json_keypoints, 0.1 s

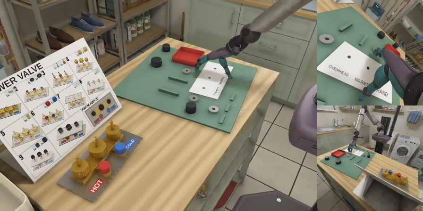R 527 -137 899, 0 6 -100, 98 19 1, 96, tips 15 -29 113, 21 122 114, 4 123 115, -13 123 111, -29 119 90. Base. Camera 117 830 1577, 45 -62 -64, -81 -59 0
{"arm": {"points": [527.7, -143.3, 1018.7, 470.3, -147.6, 898.4, 584.1, -125.5, 899.3], "thumb": [14.8, -29.1, 112.9], "index": [21.0, 122.1, 113.6], "middle": [4.2, 122.7, 114.9], "ring": [-12.5, 123.2, 110.5], "little": [-28.9, 119.3, 90.1]}, "base": [0.0, 0.0, 0.000]}

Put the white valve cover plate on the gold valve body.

{"arm": {"points": [528.2, -141.6, 1018.0, 470.8, -145.8, 897.8, 584.7, -123.7, 898.5], "thumb": [15.0, -29.3, 112.8], "index": [20.9, 121.9, 113.8], "middle": [4.2, 122.9, 114.9], "ring": [-12.6, 123.3, 111.1], "little": [-28.5, 119.9, 89.6]}, "base": [0.0, 0.1, 0.000]}
